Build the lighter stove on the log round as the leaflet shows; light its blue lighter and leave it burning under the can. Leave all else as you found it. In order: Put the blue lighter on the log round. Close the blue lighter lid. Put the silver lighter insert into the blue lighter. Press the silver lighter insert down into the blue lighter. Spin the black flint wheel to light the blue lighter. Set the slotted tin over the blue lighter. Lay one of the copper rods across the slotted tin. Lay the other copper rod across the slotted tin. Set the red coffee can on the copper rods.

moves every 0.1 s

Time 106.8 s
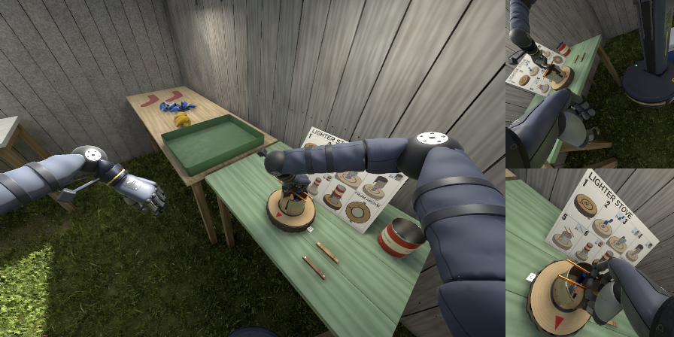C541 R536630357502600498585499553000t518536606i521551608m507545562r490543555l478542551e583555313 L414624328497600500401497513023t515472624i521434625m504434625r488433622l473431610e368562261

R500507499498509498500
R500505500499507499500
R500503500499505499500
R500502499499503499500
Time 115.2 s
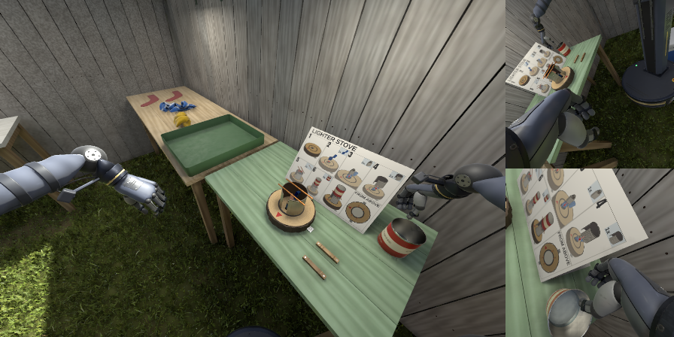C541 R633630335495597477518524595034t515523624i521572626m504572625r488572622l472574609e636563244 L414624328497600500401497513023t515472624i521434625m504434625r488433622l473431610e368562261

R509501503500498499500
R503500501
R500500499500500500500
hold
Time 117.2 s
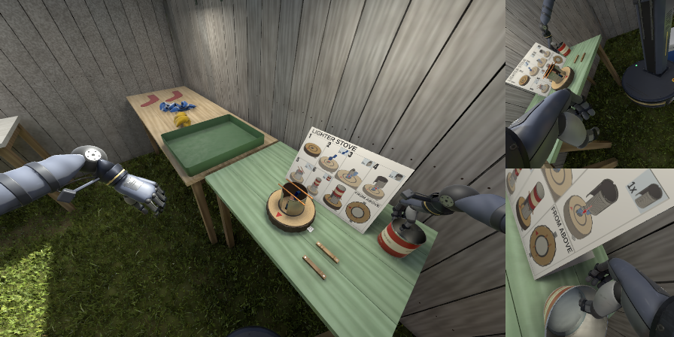C541 R636648334494597477525524594034t515523624i521571626m504572625r488572622l472574609e636563249 L414624328497600500401497513023t515472624i521434625m504434625r488433622l473431610e368562261

Rt500504500i500494500m500495500r500495500l500495500
Rt500504500i500494500m500495500r500495500
Rt500504500i500494500m500495500r500495500l500495500
Rt500503500i500494500m500495500r500495500l500495500
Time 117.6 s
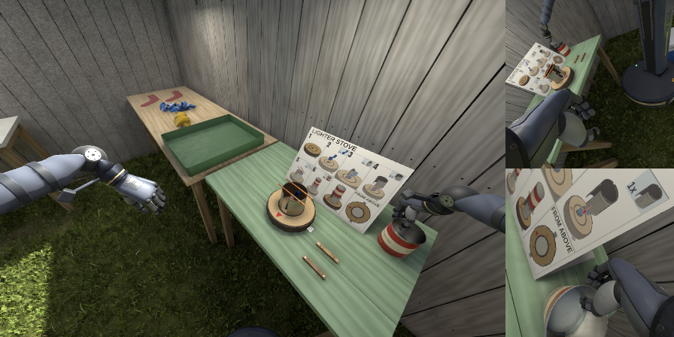C541 R636648334494597477525524594022t515528624i521564626m504565625r488566622l472568610e636563249 L414624328497600500401497513023t515472624i521434625m504434625r488433622l473431610e368562261

Rt500503500i500494500m500495500r500495500l500494500
Rt500504500i500494500m500495500r500495500l500494500
Ri500494500m500495500r500495500l501494500
Rt499504500i500494500m500495500r500495500l501494500
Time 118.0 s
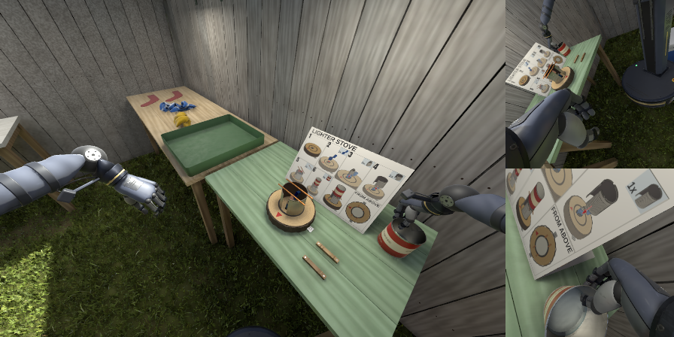C541 R636648334494597477525524594011t516531624i521557626m504559625r488559622l472560610e636563249 L414624328497600500401497513023t515472624i521434625m504434625r488433622l473431610e368562261

Rt499504500i500493499m500495500r500495500l500494500
Rt500504500m500495500r500495500l500494500
Rt500504500i500498499m500494500r500495500l500495500
Rt500505500m500495500r500495500
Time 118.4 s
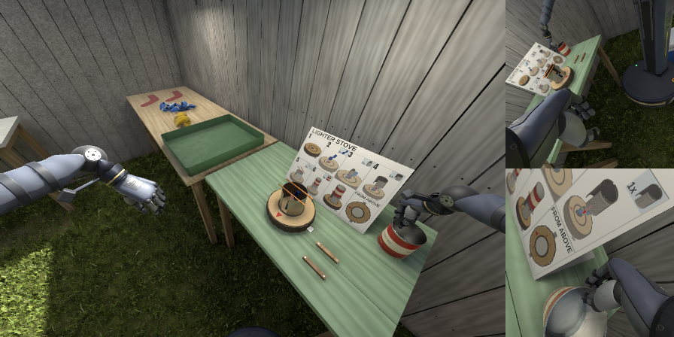C541 R636648334494597477525524594002t515535624i521553625m504553626r487553622l472554610e636563249 L414624328497600500401497513023t515472624i521434625m504434625r488433622l473431610e368562261

Rt500501500i500499500m500499500r500496500
Rt501511496i500492497m501498498r500494500l500496500
Rt502520492i499487495m501496497
Rt502518493
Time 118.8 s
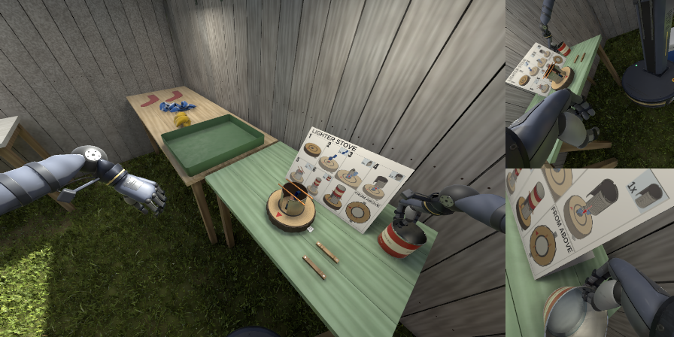C541 R636648334494597477525524594000t515538624i521552625m504551624r487547622l472550610e636563249 L414624328497600500401497513023t515472624i521434625m504434625r488433622l473431610e368562261

Rt502520492i498487495m500496498
Rt503522491i499486494m500495498
Rt503523490i499484493m500494497
Rt503524490
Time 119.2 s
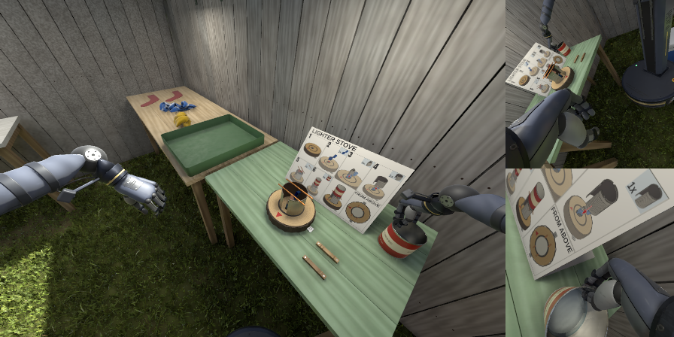C541 R636648334494597477525524594000t516539624i523551625m504551625r487547622l472549610e636563249 L414624328497600500401497513023t515472624i521434625m504434625r488433622l473431610e368562261

Rt502525489i497484493m500493497
R500499500t503526488
R500498499i498483492m501493497
R500494499t505527488i502482492
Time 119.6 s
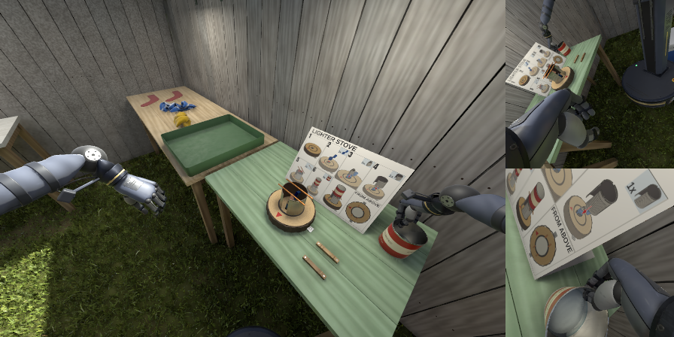C541 R636647334494597477525524594000t514539624i519552626m504551625r487547622l472549610e636563248 L414624328497600500401497513023t515472624i521434625m504434625r488433622l473431610e368562261

R498490498t505527487i501481491
R495486495t504529486i499481491m501492496
R492483493t505531484i499479490m501491495
R488479491i497480490
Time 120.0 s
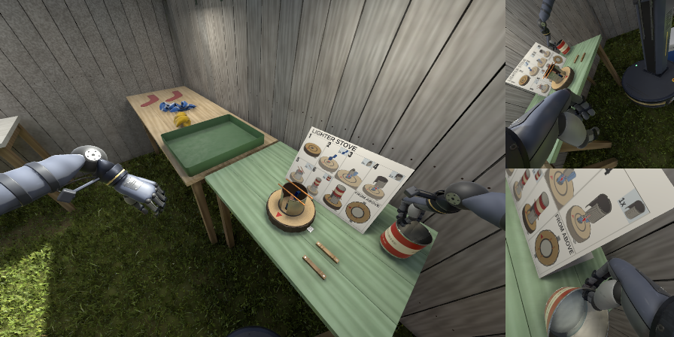C541 R634642332494597477525524594000t515539624i521551625m505551625r487547622l472549610e636563244 L414624328497600500401497513023t515472624i521434625m504434625r488433622l473431610e368562261

R485478487m500491495
R481476484
R477474482
R474475482
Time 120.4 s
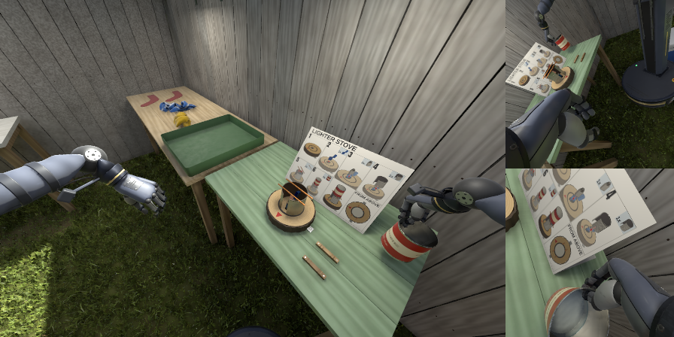C541 R625631324494597478525523594000t515539624i522551625m504551625r487547622l472549610e636565235 L414624328497600500401497513023t515472624i521434625m504434625r488433622l473431610e368562261

R471476484
R469477489e499505495
R468479493
R467480499
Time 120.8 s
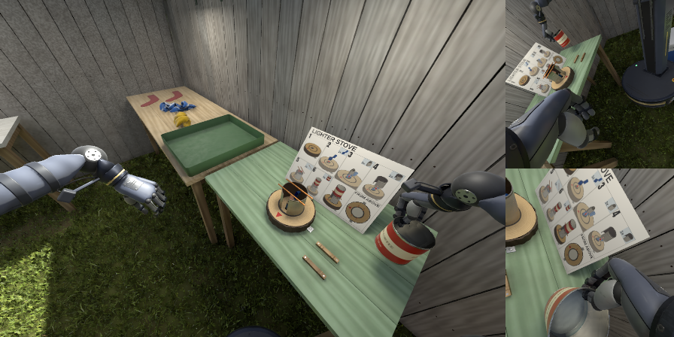C541 R611622320494597478525523594000t515539624i522551625m504551625r487547622l472549610e636566231 L414624328497600500401497513023t515472624i521434625m504434625r488433622l473431610e368562261

R467480505
R467480512
R466481517
R466482521
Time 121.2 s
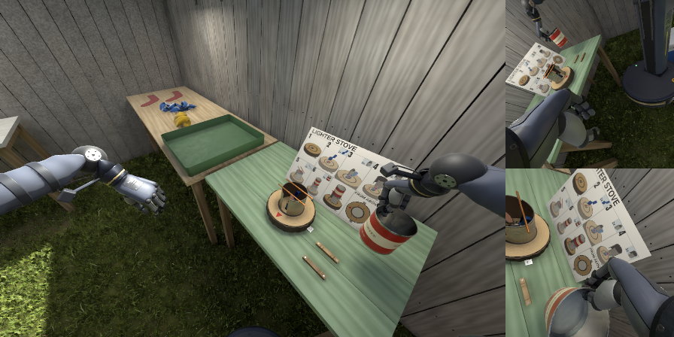C541 R597614325494597477525524594000t515539624i522551625m504551625r487547622l472549610e636563242 L414624328497600500401497513023t515472624i521434625m504434625r488433622l473431610e368562261

R466482523
R466484524
R466485525
R467487526e486482542
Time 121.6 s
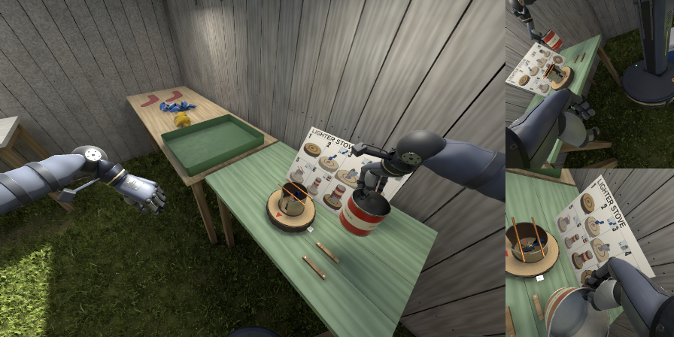C541 R582607336494597477525524594000t515539624i522551625m504551625r487547622l472549610e633557260 L414624328497600500401497513023t515472624i521434625m504434625r488433622l473431610e368562261

R468489527
R468490528
R467493528
R468495529
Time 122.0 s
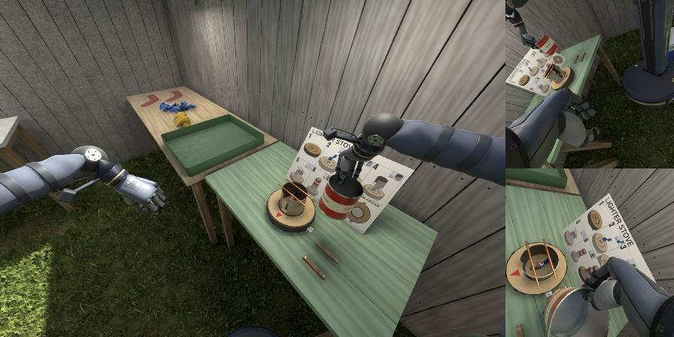C541 R568604348494597477525524594000t515539624i522551625m504551625r487547622l472549610e625550277 L414624328497600500401497513023t515472624i521434625m504434625r488433622l473431610e368562261

R469497530
R469498530
R469499529e471492532
R472500527e472494528
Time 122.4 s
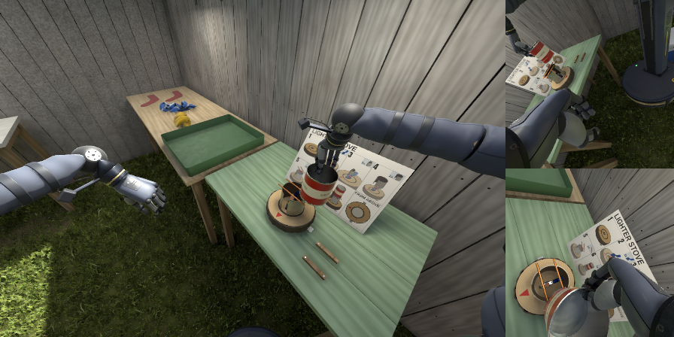C541 R555604361494597476525524594000t515539624i522551625m504551625r487547622l472549610e613547292 L414624328497600500401497513023t515472624i521434625m504434625r488433622l473431610e368562261

R475501525e474497524
R479502521e477499520
R482501517e480499516
R486501513e484500512
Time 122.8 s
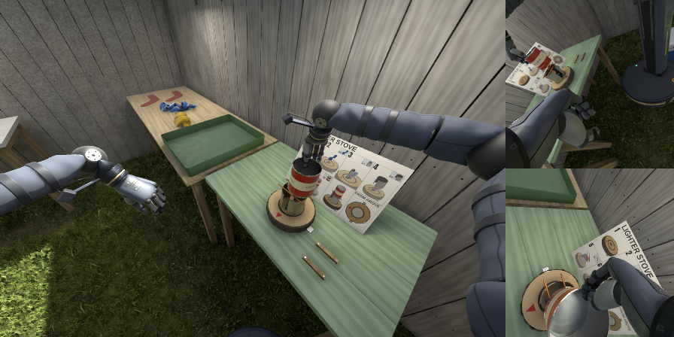C541 R546605370494597477525524594000t515539624i522551625m504551625r487547622l472549610e603546301 L414624328497600500401497513023t515472624i521434625m504434625r488433622l473431610e368562261

R490502510e487499509
R494502506e493501505
R497500503t506531484i497480489
hold
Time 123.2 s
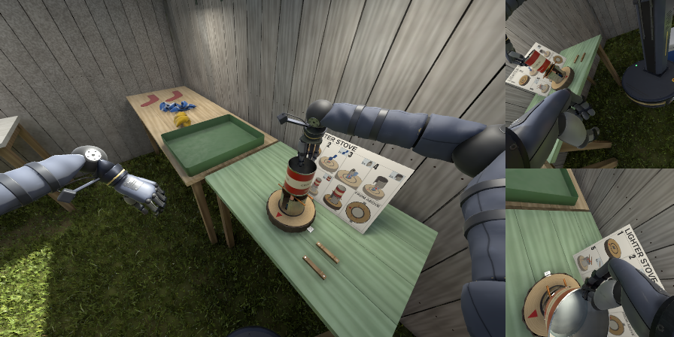C541 R543606372494597477525524594000t515539624i522551625m504551625r487547622l472549610e599547304 L414624328497600500401497513023t515472624i521434625m504434625r488433622l473431610e368562261

R500499499
hold
hold
R500499500
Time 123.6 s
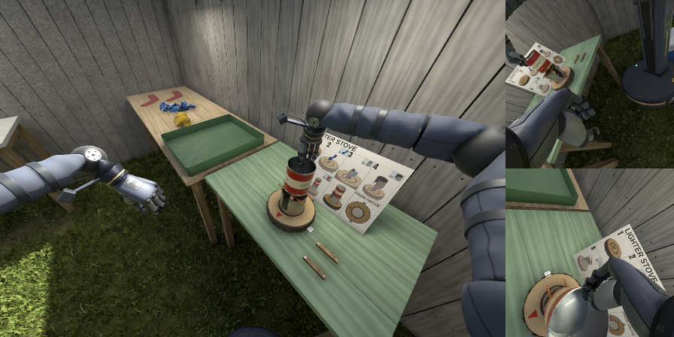C541 R543606372494597477525524594000t515539624i521551625m504551625r487547622l472549610e599547304 L414624328497600500401497513023t515472624i521434625m504434625r488433622l473431610e368562261

hold
R500499500499500500500
R500500500
R500502499
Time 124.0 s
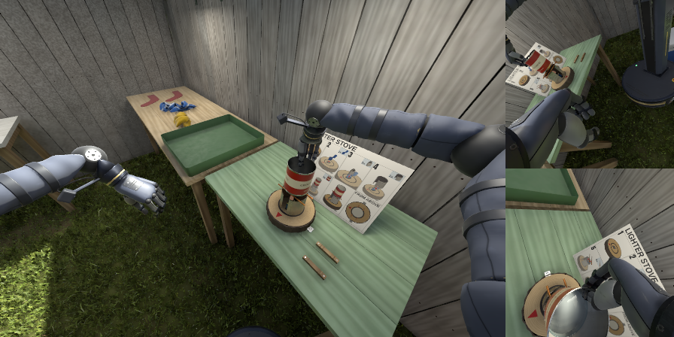C541 R543606372494597477525524594000t515539624i521551625m504551625r487547622l472549610e599547304 L414624328497600500401497513023t515472624i521434625m504434625r488433622l473431610e368562261

R499504499499500499500
R499506499
R499507500499500499500
R500507500
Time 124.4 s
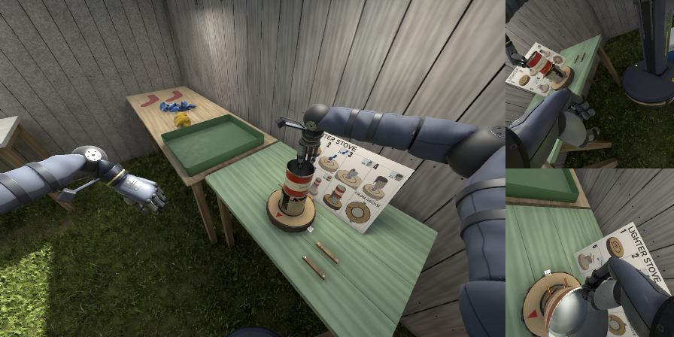C541 R543610372495597476526525593000t515539624i521551625m504551625r487547622l472549610e598548305 L414624328497600500401497513023t515472624i521434625m504434625r488433622l473431610e368562261

R500506500
R500505499
R500504499
R500503499
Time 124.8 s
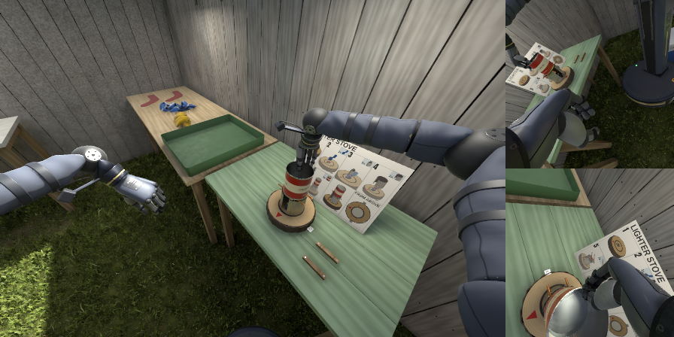C541 R543612372495597476526525593000t515539624i521551625m504551625r487547622l472549610e598549305 L414624328497600500401497513023t515472624i521434625m504434625r488433622l473431610e368562261

R500502499
R500501500499500500500
R500501500
hold
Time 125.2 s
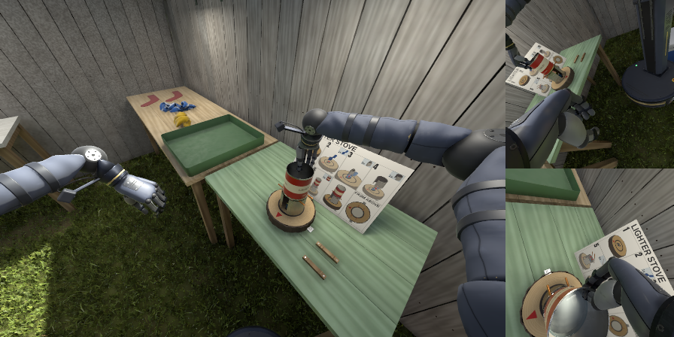C541 R543613372495597475526525593000t515539624i521551625m504551625r487547622l472549610e598549306 L414624328497600500401497513023t515472624i521434625m504434625r488433622l473431610e368562261

hold
R500502499500500500500t503516494i499489496m500495498
Rt500501500i500499500m500499500
Rt500499500i500502500m500502500r500502500l500502500
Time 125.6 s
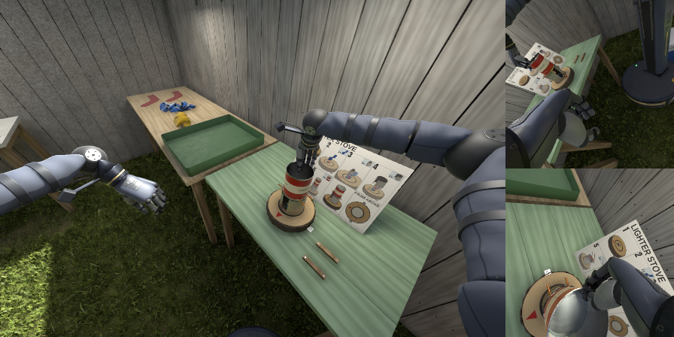C541 R543612372495597476526525593000t515537624i522552626m504551625r487547622l472549610e598549306 L414624328497600500401497513023t515472624i521434625m504434625r488433622l473431610e368562262

Rt500498500i500503500m500503500r500503500l500503500
Rt500497500i500504500m500504500r500505500l500505500
Rt500493499i500511500m500510500r500507499l500510500
R500499500t500487500i500515500m500514500r500517500l500519500
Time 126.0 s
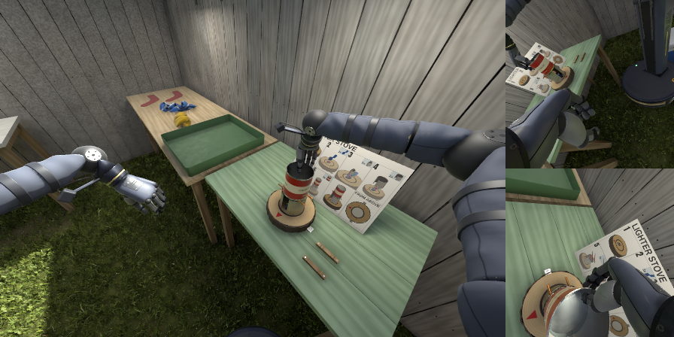C541 R543613372495597475526525593011t515533624i521559626m504558625r488553621l472557610e598550305 L414624328497600500401497513023t515472624i521434625m504434625r488433622l473431610e368562261

Rt500491500i500512500m500512500l500516500
Rr500510500
Rr500506500
Rm500501500
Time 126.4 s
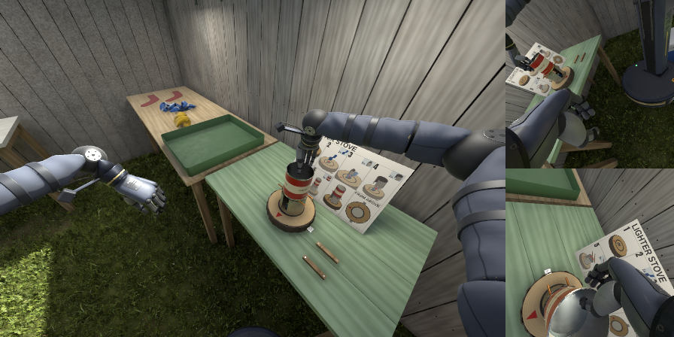C541 R543613372495597475526525593028t515525624i521568626m504568625r487567621l472570610e598550305 L414624328497600500401497513023t515472624i521434625m504434625r488433622l473431610e368562261

hold
R500494500
R500485500
R500473500
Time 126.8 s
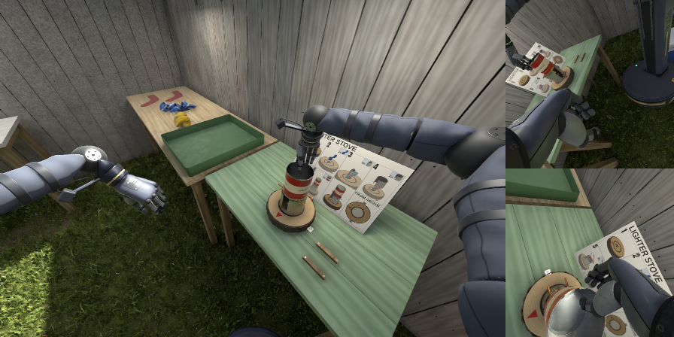C541 R543609372495597475526525593028t515525624i521568626m504568625r487569622l472570610e598548305 L414624328497600500401497513023t515472624i521434625m504434625r488433622l473431610e368562261

R500461499e499482497
R502457494e502479494
R504463486e508483490
R508474474e516488485
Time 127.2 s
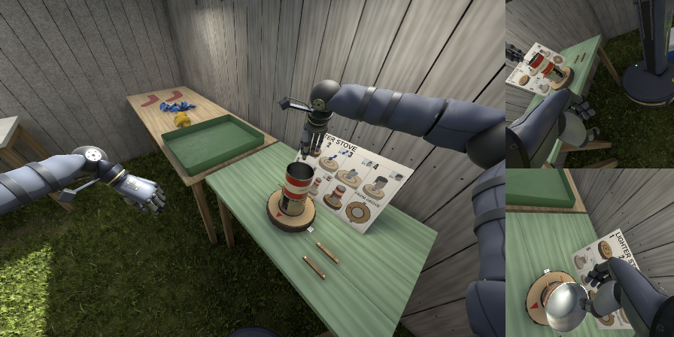C541 R544592368495597476526525593028t515525624i521568626m504568625r487569622l472570610e600541302 L414624328497600500401497513023t515472624i521434625m504434625r488433622l473431610e368562261

R512484462
R514491455
R515493452
R515493452
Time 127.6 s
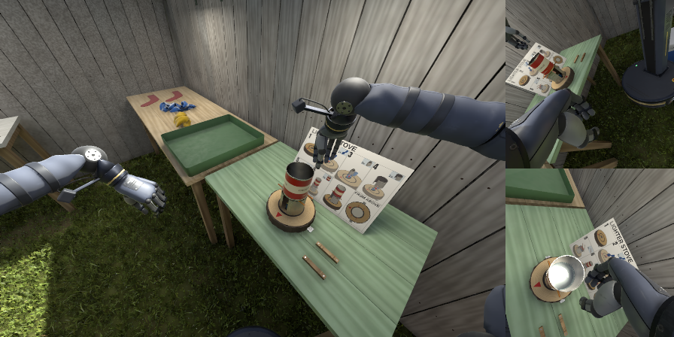C541 R550588349495597476526524594028t515525624i521568626m504568625r487569622l472570610e611540292 L414624328497600500401497513023t515472624i521434625m504434625r488433622l473431610e368562261

R514493452e525501471
R514493453
R514493452
R513494458
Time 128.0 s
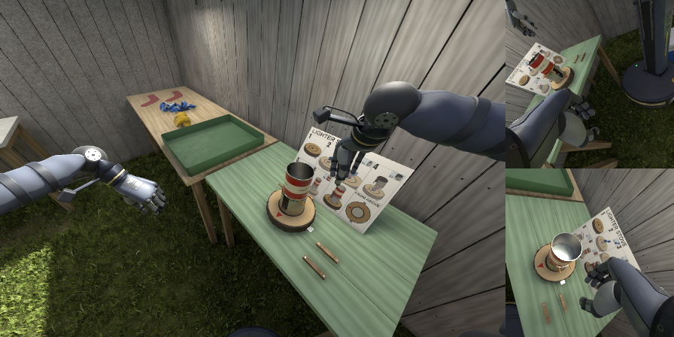C541 R556585329495597476526524594028t515525624i521568626m504568625r487569622l472570610e622542279 L414624328497600500401497513023t515472624i521434625m504434625r488433622l473431610e368562261

R510496467
R506497480
R502499492
hold
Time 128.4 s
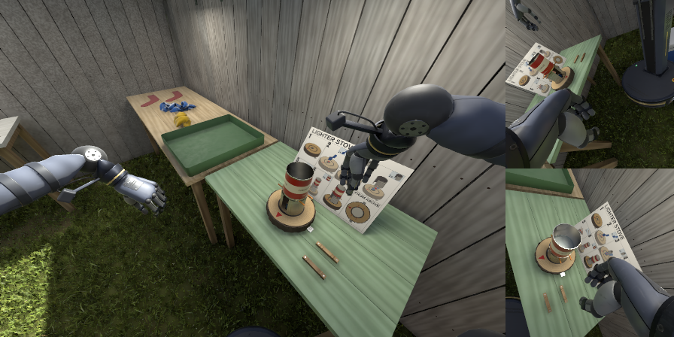C541 R559584321495597476526525593028t515525624i521568626m504568625r487569622l472570610e626544273 L414624328497600500401497513023t515472624i521434625m504434625r488433622l473431610e368562262

hold
hold
hold
hold
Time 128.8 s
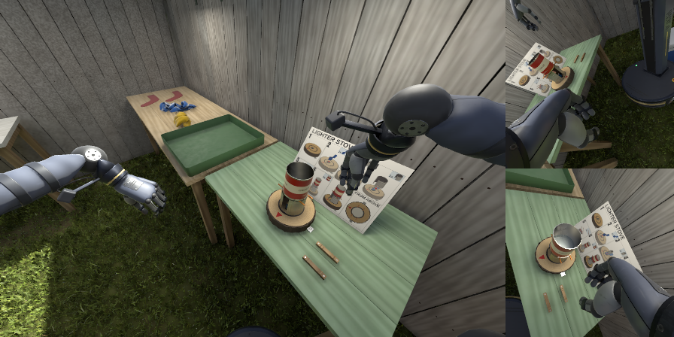C541 R559584321495597475526525593028t515525624i521568626m504568625r487569622l472570610e626544273 L414624328497600500401497513023t515472624i521434625m504434625r488433622l473431610e368562261

hold
hold
hold
hold
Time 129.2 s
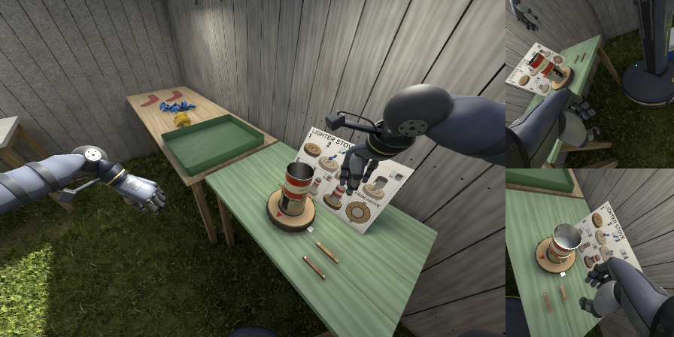C541 R559584321496597475526525593028t515525624i521568626m504568625r487569622l472570610e626544273 L414624328497600500401497513023t515472624i521434625m504434625r488433622l473431610e368562261

hold
hold
hold
hold
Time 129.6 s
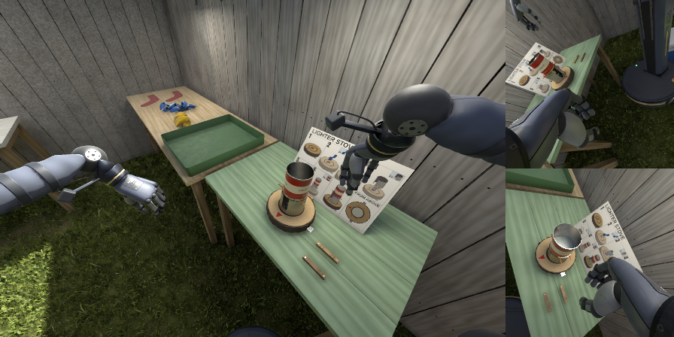C541 R559584321496597475526525593028t515525624i521568626m504568625r487569622l472570610e626544273 L414624328497600500401497513023t515472624i521434625m504434625r488433622l473431610e368562261

hold
hold
hold
hold
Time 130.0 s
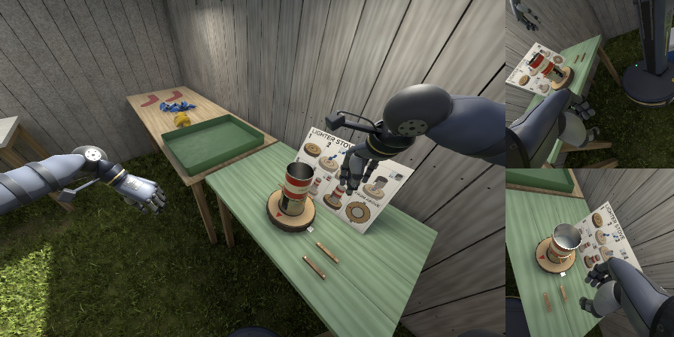C541 R559584321496597475526525593028t515525624i521568626m504568625r487569622l472570610e626544273 L414624328497600500401497513023t515472624i521434625m504434625r488433622l473431610e368562261

done
